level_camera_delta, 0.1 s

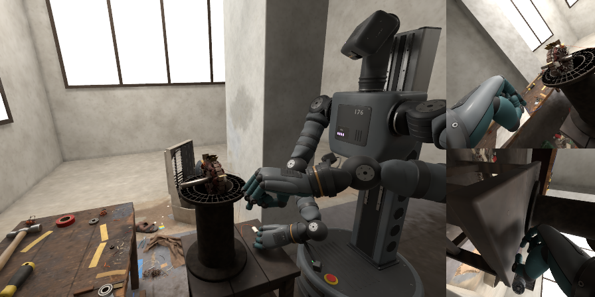R 127 557 672, -28 56 78, -94 0 -33, 7, tips 19 30 106, 18 62 109, 7 43 67, -10 40 59, -21 40 53. L 53 253 416, -56 82 14, 79 57 -20, 0, tips 21 -44 80, 18 -47 124, 6 -44 75, -10 -40 66, -22 -39 60. Camera 935, -1 28 96, 100 3 0

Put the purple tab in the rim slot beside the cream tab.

R500488499500500500497t499501499i501494497m500501499r499502500l500500499 L500500500t501500500i500500500m500500501r500500500l500500500
